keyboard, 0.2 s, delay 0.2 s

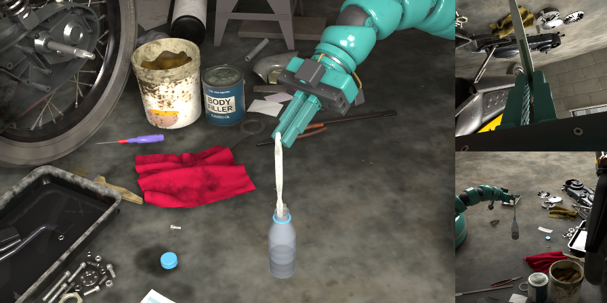R 51 526 685, -59 50 -63, 71 -5 -70, 7. Camera 826, -4 63 78, 100 7 0

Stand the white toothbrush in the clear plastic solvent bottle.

> d1 f31 w2 x7
